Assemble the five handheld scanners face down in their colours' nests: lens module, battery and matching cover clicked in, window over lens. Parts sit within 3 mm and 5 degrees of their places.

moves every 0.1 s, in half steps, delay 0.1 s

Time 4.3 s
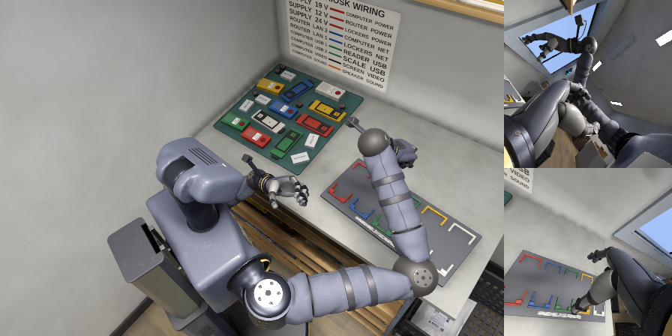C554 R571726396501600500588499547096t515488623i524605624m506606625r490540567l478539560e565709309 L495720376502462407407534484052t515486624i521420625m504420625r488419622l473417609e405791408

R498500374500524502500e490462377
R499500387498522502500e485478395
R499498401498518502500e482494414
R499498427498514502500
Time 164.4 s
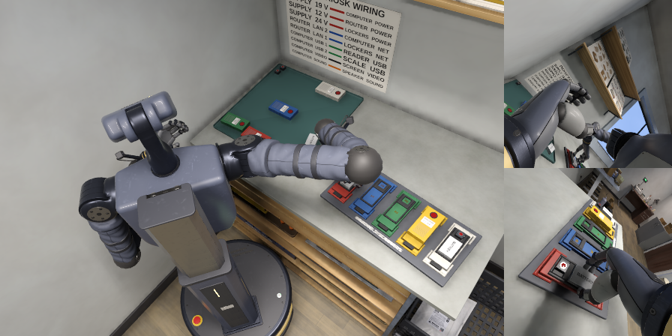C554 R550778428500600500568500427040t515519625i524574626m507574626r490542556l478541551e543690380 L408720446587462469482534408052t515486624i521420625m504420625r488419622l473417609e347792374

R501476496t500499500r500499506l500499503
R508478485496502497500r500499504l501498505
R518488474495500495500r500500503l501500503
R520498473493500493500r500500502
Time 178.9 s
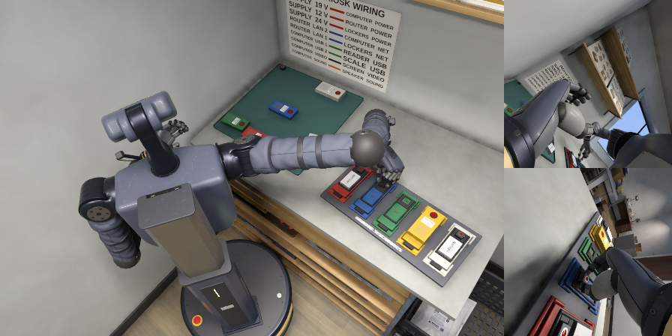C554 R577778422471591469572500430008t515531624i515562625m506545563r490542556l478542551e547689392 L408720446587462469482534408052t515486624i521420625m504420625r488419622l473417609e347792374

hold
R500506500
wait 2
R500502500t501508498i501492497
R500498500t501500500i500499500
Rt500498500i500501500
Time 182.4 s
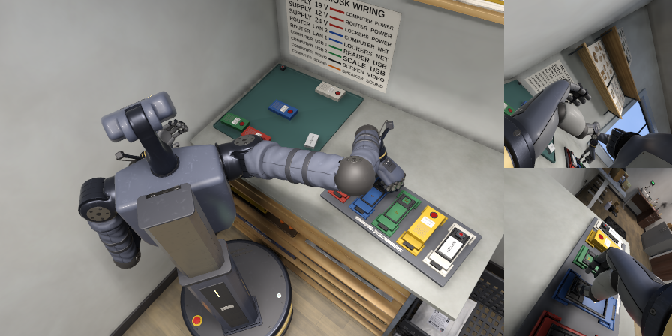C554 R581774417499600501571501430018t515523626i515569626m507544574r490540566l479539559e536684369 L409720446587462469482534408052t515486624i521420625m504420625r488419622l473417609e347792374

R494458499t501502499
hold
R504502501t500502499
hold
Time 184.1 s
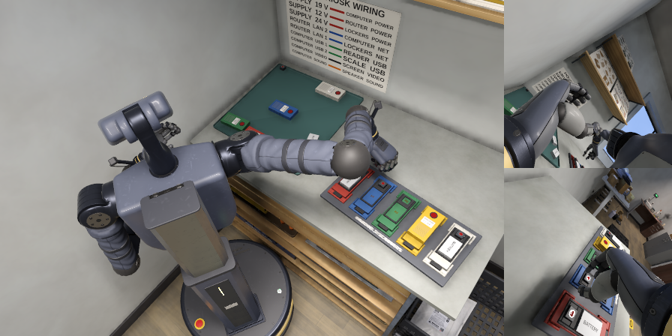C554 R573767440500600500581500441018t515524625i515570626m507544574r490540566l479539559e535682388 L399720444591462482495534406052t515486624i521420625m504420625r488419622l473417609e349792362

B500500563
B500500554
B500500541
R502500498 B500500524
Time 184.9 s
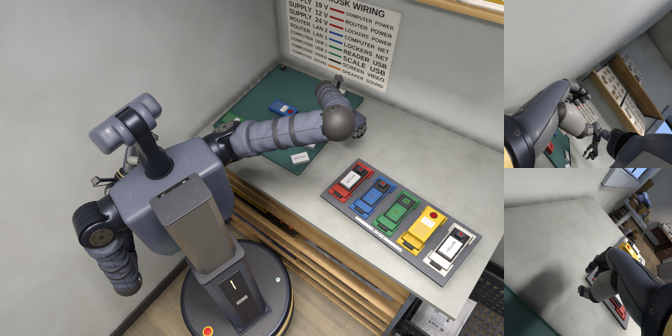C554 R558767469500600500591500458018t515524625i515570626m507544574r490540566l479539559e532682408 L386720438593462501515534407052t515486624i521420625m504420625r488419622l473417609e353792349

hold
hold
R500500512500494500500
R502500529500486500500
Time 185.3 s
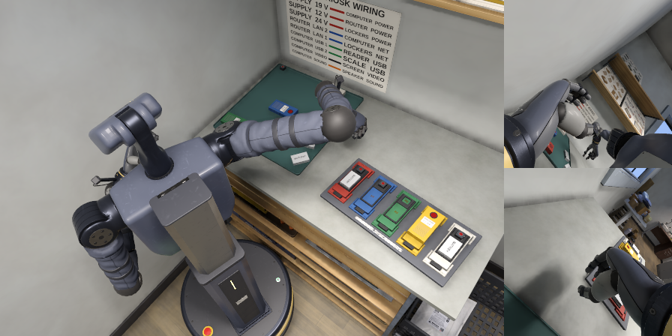C554 R558767469500600500591500459018t515524625i515570626m507544574r490540566l479539559e532682408 L387720438593462501515534407052t515486624i521420625m504420625r488419622l473417609e353792349

R504500553500472500500
R507500576498460500500
R510500597496450499500
R510500613494442501500
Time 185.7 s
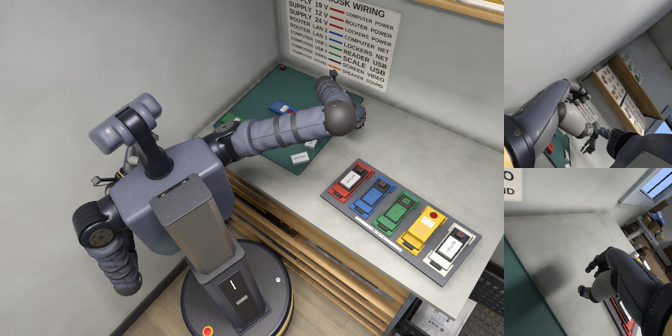C554 R559767486500600498599500487018t515524625i515570626m507544574r490540566l479539559e534683417 L386720438593462501515534407052t515486624i521420625m504420625r488419622l473417609e353792349

R504500620490436501500
R500500621488436498500
R496500623487436494500
R490500622485436492500
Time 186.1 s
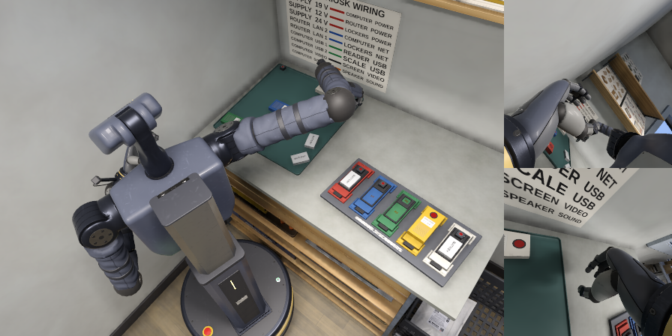C554 R560767508502599490596501528018t515524625i515570626m507544574r490540566l479539559e535686429 L387720438593462501515534407052t515486624i521420625m504420625r488419622l473417609e353792349

R480500620485436490500e496534578
R472500619486436488500
R465500616488436486500
R455500613488436486500
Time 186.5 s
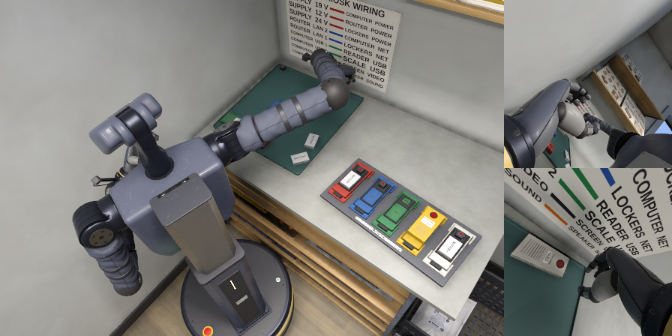C554 R556767534517597482572500570018t515524625i515570626m507544574r490540566l479539559e534693447 L387720438593462501515534407052t515486624i521420625m504420625r488419622l473417609e353792349

R443500609490436484500
R436500604494436485500
R429500595498436486500
R422500590500436488500
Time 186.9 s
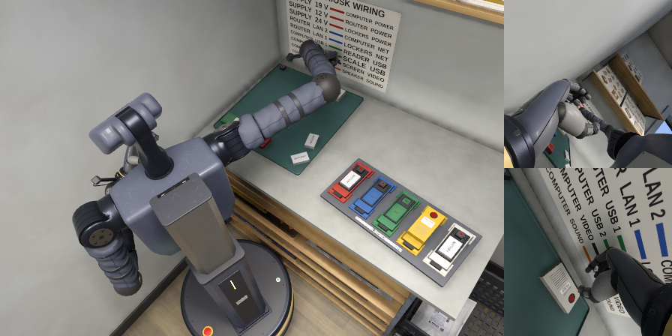C554 R543767560536593490526501597018t515524625i515570626m507544574r490540566l479539559e529702464 L387720438593462501515534407052t515486624i521420625m504420625r488419622l473417609e353792349

R417500585501436492500
R411500580501436494500
R408498573503436496500
R407498569502438500500
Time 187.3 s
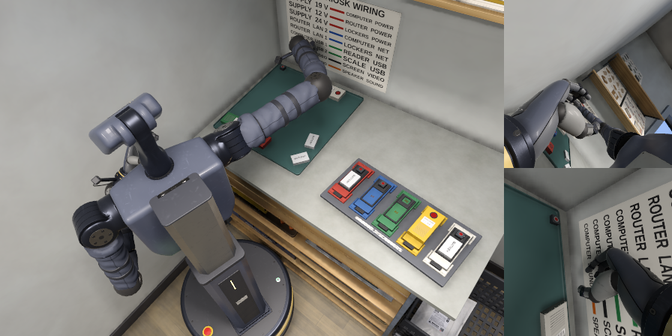C554 R524767579541591509478501597018t515524625i515570626m507544574r490540566l479539559e524709474 L387720438593462501515534407052t515486624i521420625m504420625r488419622l473417609e353792349

R407502567502438500500
R408510563502438500500
R419526555500446500500
R433542545500456500500
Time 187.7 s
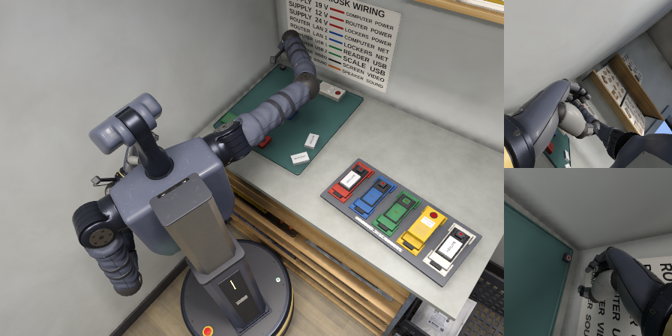C554 R504770593533591525438500579018t515524625i515570626m507544574r490540566l479539559e513718485 L386720438593462501515534407052t515486624i521420625m504420625r488419622l473417609e353792349

R453544529502468500500e456528536
R473536516502480500500e471518520
R489518506e486506510
Re498500500
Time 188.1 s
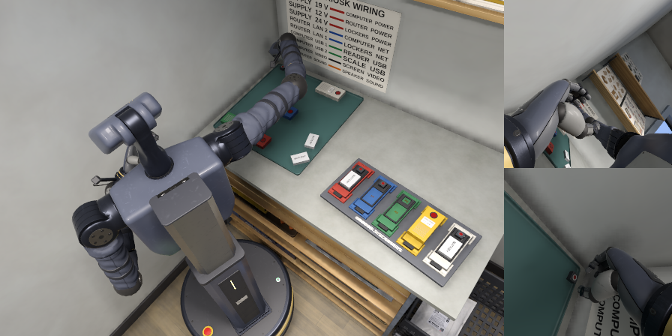C554 R497777598528591531426500567018t515524625i515570626m507544574r490540566l479539559e507722490 L387720438593462501515534407052t515486624i521420625m504420625r488419622l473417609e354792349

hold
hold
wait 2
R502502500
hold
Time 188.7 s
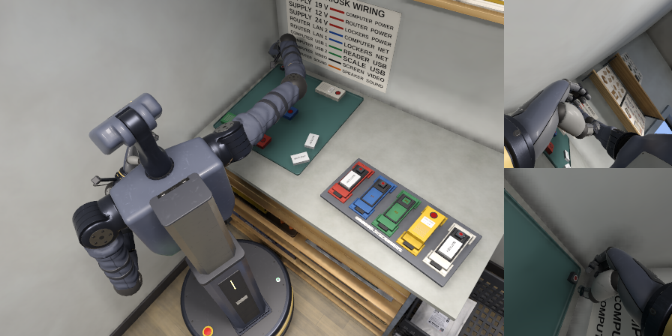C554 R497777598528591531426500568018t515524625i515570626m507544574r490540566l479539559e506722491 L387720438593462501515534407052t515486624i521420625m504420625r488419622l473417609e353792350

hold
hold
R498508498
R498520498500500498500
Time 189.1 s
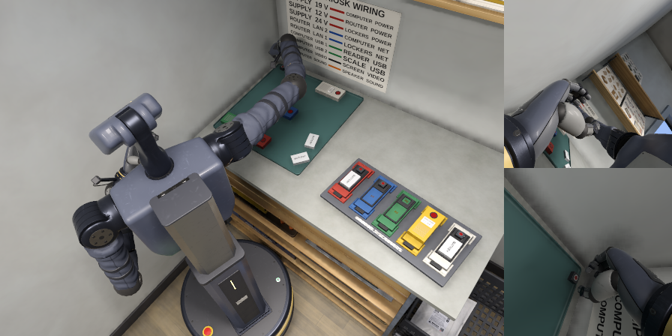C554 R497778598528591531426500568018t515524625i515570626m507544574r490540566l479539559e506722491 L387720438593462501515534407052t515486624i521420625m504420625r488419622l473417609e353792350

R498526498
R500528500
R500524500
R500518500
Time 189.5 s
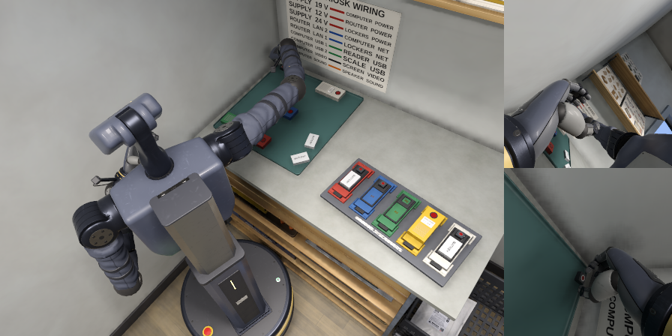C554 R497783598529591531426500568018t515524625i515570626m507544574r490540566l479539559e505724491 L387720438593462501515534407052t515486624i521420625m504420625r488419622l473417609e353792350

R500510498
hold
hold
Rt500505500i500495500
Rt500506500i500494500
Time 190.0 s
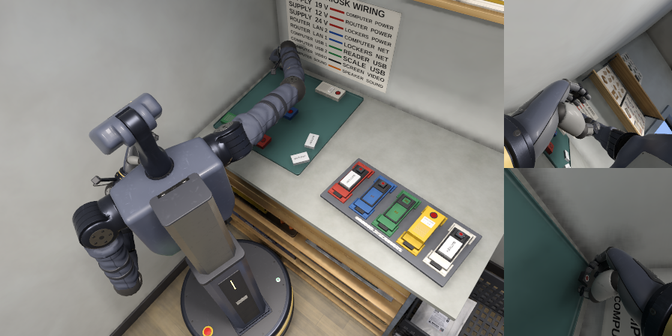C554 R497785598529591531426500568018t515524625i515570626m507544574r490540566l479539559e505725491 L387720438593462501515534407052t515486624i521420625m504420625r488419622l473417609e353792350

Ri500494500
Rt500505500i500494500
Rt500505500i500495500
Rt500505498i500493498m500500499r500500499
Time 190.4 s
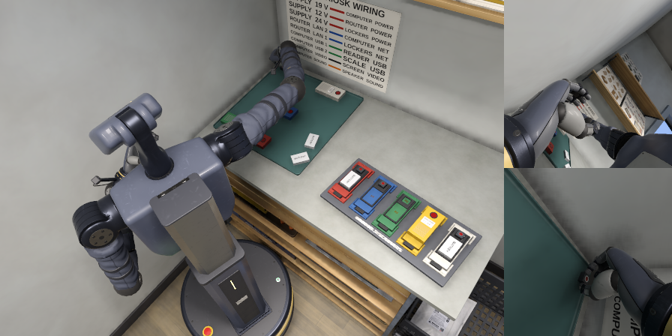C554 R497785598529591531426500568010t515529625i515564626m507544574r490540566l479539559e505725491 L387720438593462501515534407052t515486624i521420625m504420625r488419622l473417609e353792350

Rt501511497i502488496m500500497r500500497l500500498
Rt501514495i502485494
Rt501516495i502486495m500500497r500500497l501500497
R500500500t502518495i503485495m500500497r500500497l501501497
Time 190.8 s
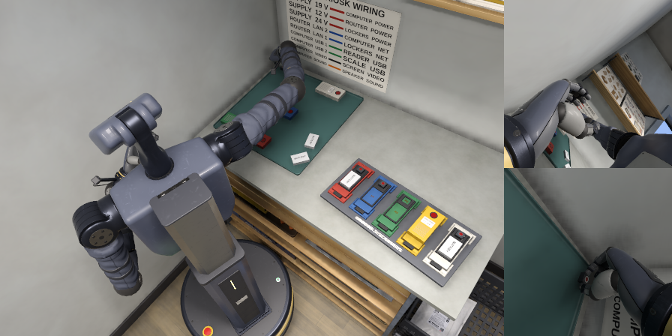C554 R497785598529591531426500568008t515530625i515562625m507544572r490540564l479539558e505725491 L387720438593462501515534407052t515486624i521420625m504420625r488419622l473417609e353792350

Rm500500497r500500497
Rm500500497r500500497l500500498
Rt501516495i502484495m500500497r500500497l500500498
R500496500
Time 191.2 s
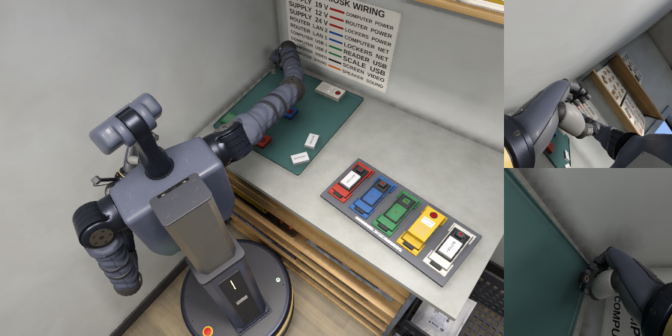C554 R497785598529591531426500568007t515531624i516562626m507544568r490540560l479540555e505725491 L387720438593462501515534407052t515486624i521420625m504420625r488419622l473417609e353792350

R500484500m500500497r500501497l500501498
R500466500
R499446496t502516495m500500497l500501498
R497434491
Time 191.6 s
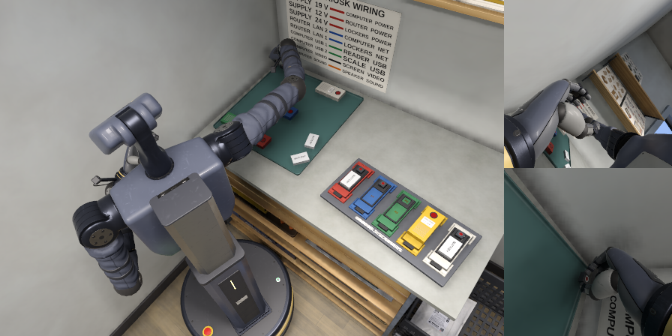C554 R497782598529591531426500568007t515531624i516562626m507544565r490541558l479540552e506724491 L387720438593462501515534407052t515486624i521420625m504420625r488419622l473417609e353792350

R491434476m500501498r499501499l500501499
R484446457
R481468440
R479488434r500502499
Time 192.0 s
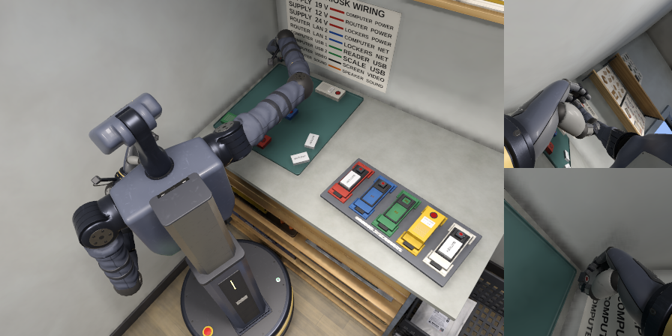C554 R494767591529590532426500568008t515531624i516562626m507545563r490542556l478541551e516716483 L386720438593462501515534407052t515486624i521420625m504420625r488419622l473417609e353792350

R481498449
R489500468
R494500487
R499502496
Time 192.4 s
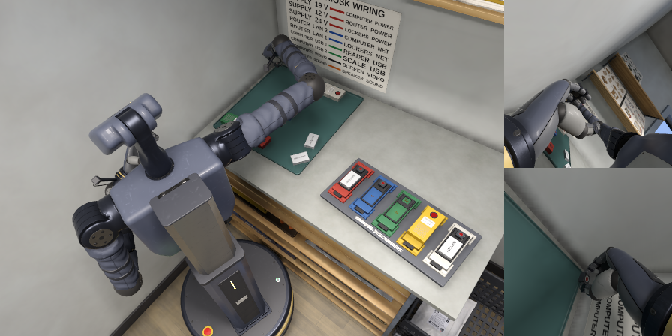C554 R491767581529590532426500568008t515531624i516562626m507545563r490543556l478542551e521712477 L386720438593462501515534407052t515486624i521420625m504420625r488419622l473417609e353792350

hold
hold
B499500500
B490500500
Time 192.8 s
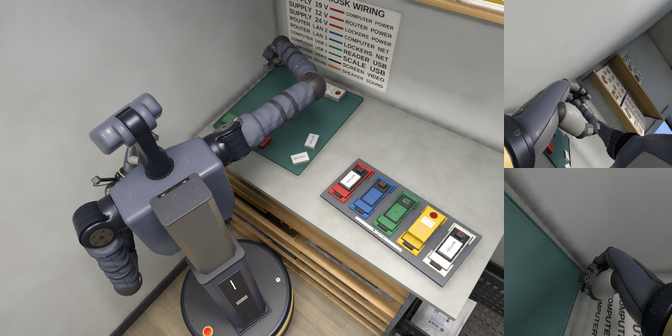C554 R491767581529590531426500568008t515531624i516562626m507545563r490543556l478542551e521712477 L387720438593462501515534407052t515486624i521420625m504420625r488419622l473417609e353792350

B476500500
B464500500
B462500499
B470500499
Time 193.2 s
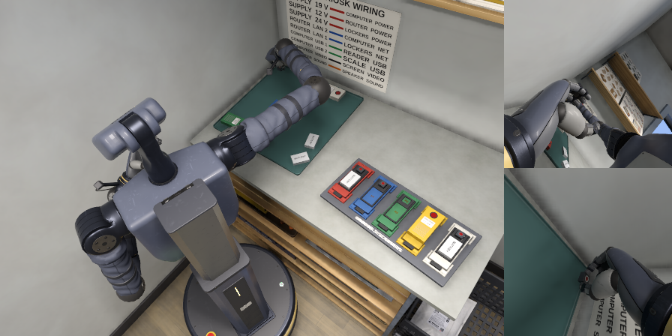C554 R496767574529591531426501568008t515531624i516562626m507545563r490543556l478542551e526712470 L391720431592462501515534407052t515486624i521420625m504420625r488419622l473417609e358792342

B485500499
B496500495
B501500485
B501500471
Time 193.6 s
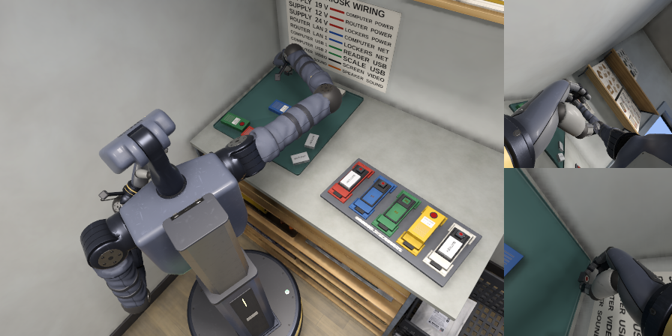C554 R503767566529591531427500568008t515531624i516562626m507545563r490543556l478542551e533712461 L397720425592462500514534407052t515486624i521420625m504420625r488419622l473417609e362792337

R507496495 B500500459
B500500449
R502500498t503516495 L502500500 B500500440
B500500433
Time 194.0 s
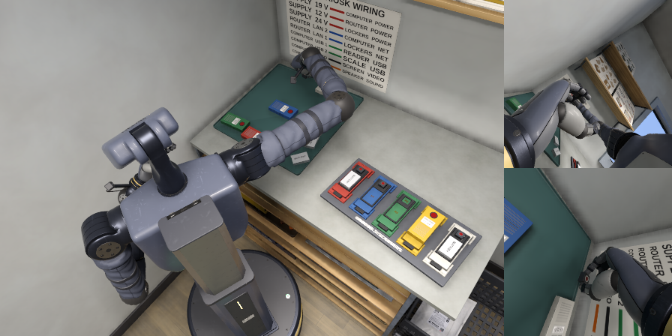C554 R529767554533590527437500577008t515531624i516562626m507545563r490543556l478542551e546712444 L405720428592462487501534406052t515486624i521420625m504420625r488419622l473417609e359792347

R502500498 B500500428
B500500425
B500500423
B500500424
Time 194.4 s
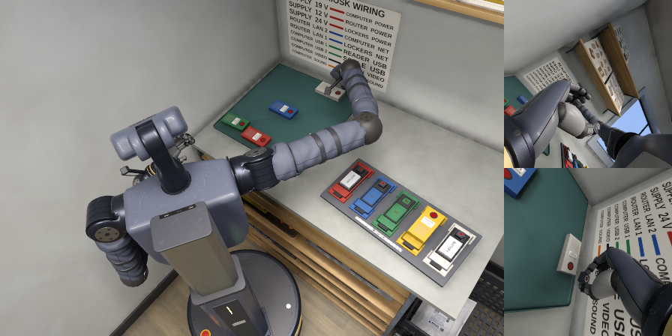C554 R564767532538591520453500588008t516531624i516562626m507545563r490543556l478542551e557712424 L418720432588462470483534408052t515486624i521420625m504420625r488419622l473417609e357792359

B500500428
B500500433
B500500440
B500500448
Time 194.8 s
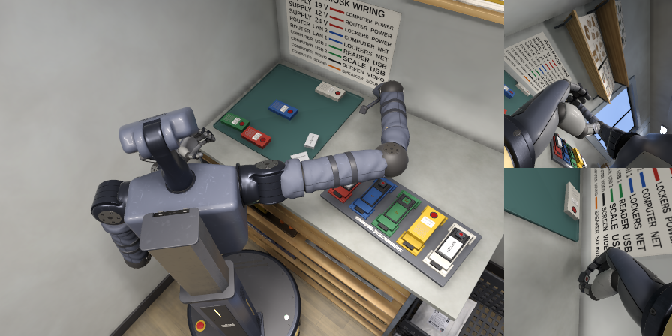C554 R600767494541591510475500597008t516531624i516562626m507545563r490543556l478542551e568712388 L434720433578462450461534414052t515486624i521420625m504420625r488419622l473417609e358792378

R498498502 B500500459
R497498504 B500500470
B500500482
L498500502
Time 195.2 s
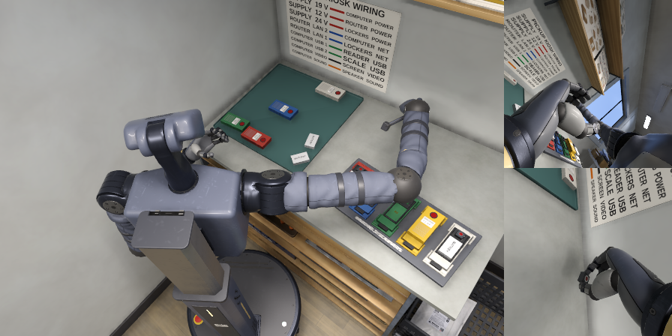C554 R614767474542591506487500599008t516531624i516562626m507545563r490543556l478542551e570712375 L442720432571462441452534419052t515486624i521420625m504420625r488419622l473417609e359792385

R497500504
hold
hold
hold
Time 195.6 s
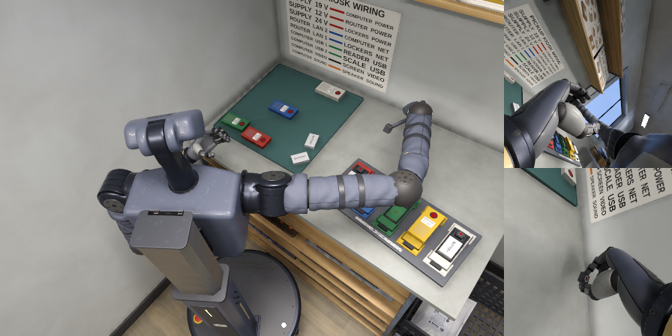C554 R614767474542591505487500599008t516531624i516562626m507545563r490543556l478542551e570712375 L442720432571462441451534420052t515486624i521420625m504420625r488419622l473417609e359792386

R496498489500498500500
R492498474500494500500
R487498454500488500500
R480498432500484500500
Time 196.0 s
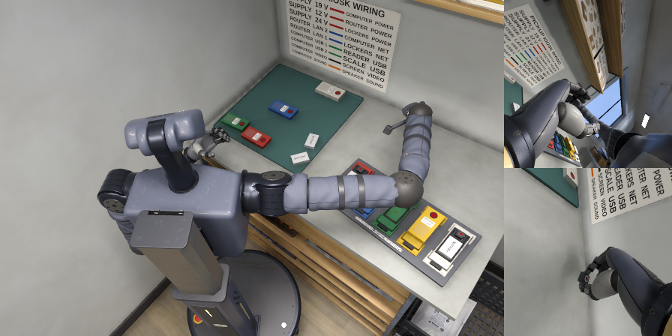C554 R613767471542590506485500599008t516531624i516562626m507545563r490543556l478542551e570710372 L442720432571462441451534420052t515486624i521420625m504420625r488419622l473417609e359792385

R473500411500478500500
R467500396500474502500
R466498388500472502500
R466498386500470502500
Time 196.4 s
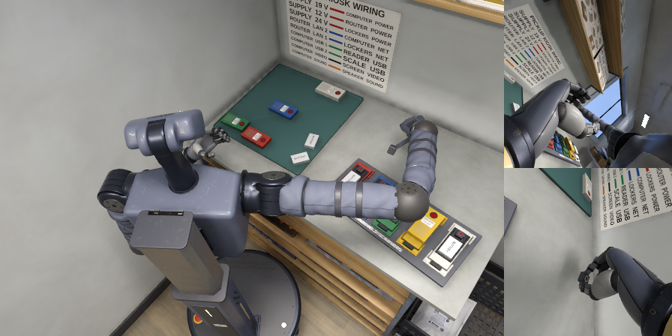C554 R607767454541590512470500595008t516531624i516562626m507545563r490543556l478542551e566700356 L442720432571462441451534420052t515486624i521420625m504420625r488419622l473417609e359792385

R466500386500470502500
R464502388500470502500
R464504388500472502500
R466508392500472502500
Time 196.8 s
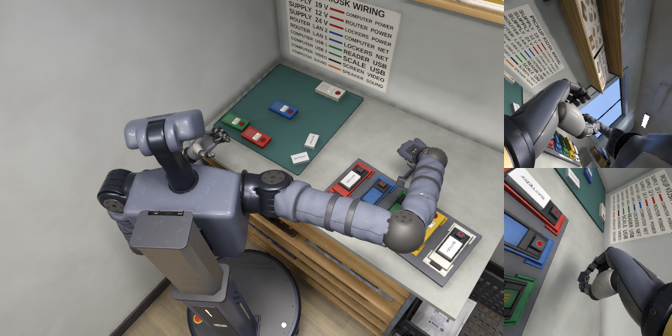C554 R600767429537590521450500587008t516531624i516562626m507545563r490543556l478542551e557698336 L442720432571462441451534420052t515486624i521420625m504420625r488419622l473417609e359792386

R471516407500474502500
R477522426500480502500
R485524449498486502500t500516495i502483494
R492518471498492502500
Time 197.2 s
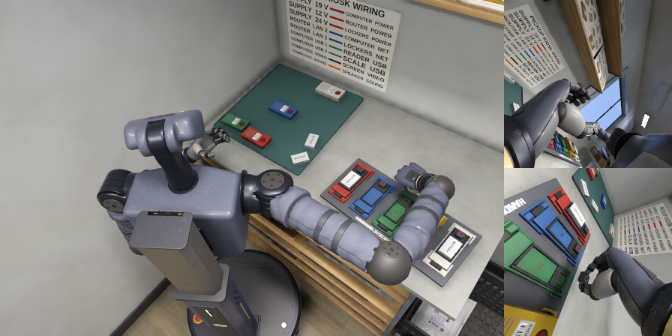C554 R593770409533590528435500576008t516531624i516562626m507545563r490543556l478542551e548703322 L442720432571462441451534420052t515486624i521420625m504420625r488419622l473417609e359792386

R496508487
hold
R500500498
hold
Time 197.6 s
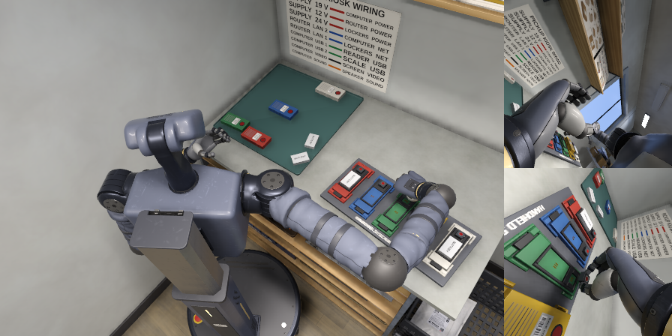C554 R592772405531591528433500574008t515531624i515562626m507545563r490543556l478542551e546704320 L442720432571462441451534420052t515486624i521420625m504420625r488419622l473417609e359792385

R500502500500498500500
R500512498500496500500
R501522494500494500500
R501522496
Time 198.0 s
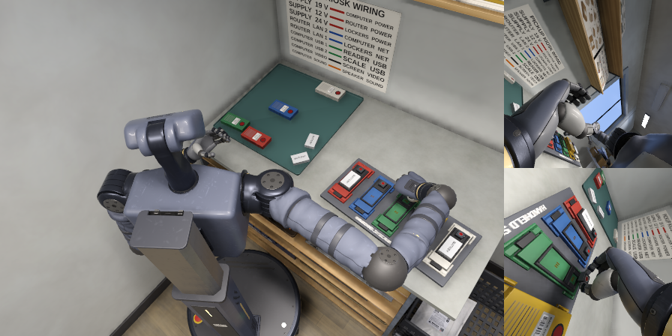C554 R592774404530591529431500573008t515531624i515562626m507545563r490543556l478542551e547705320 L442720432571462441451534420052t515486624i521420625m504420625r488419622l473417609e359792385

R500518498
R500512500
R500508500
R500506500
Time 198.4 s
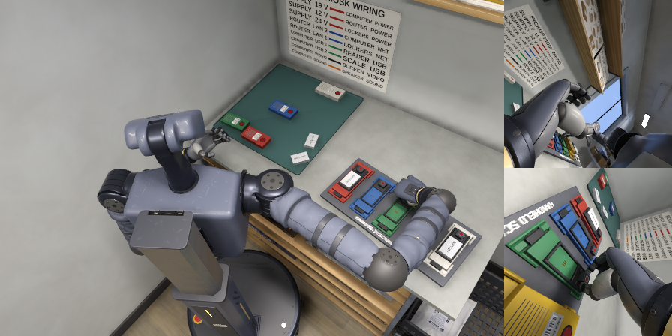C554 R592777404530591529430500572008t515531624i515562626m507545563r490543556l478542551e547707320 L442720432571462441451534420052t515486624i521420625m504420625r488419622l473417609e359792385

R500506500
hold
hold
R500502500500500500500t501512497i502487496
R500500500t500504499i500496499
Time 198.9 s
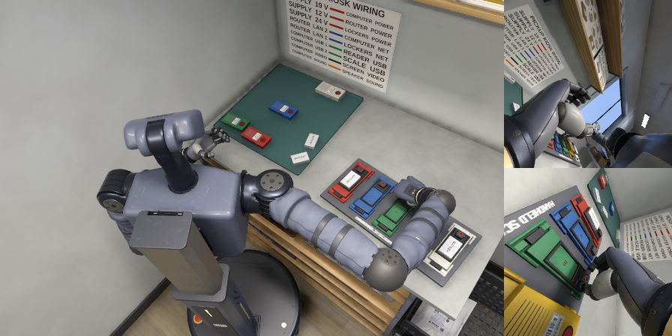C554 R592778404530591530430500572008t515531624i515562626m507545563r490543556l478542551e547707320 L442720432571462441451534420052t515486624i521420625m504420625r488419622l473417609e359792385

Rt500499500i500501500
R500498500t500498500i500502500
Rt500497500i500503500
Rt500496500i500504500
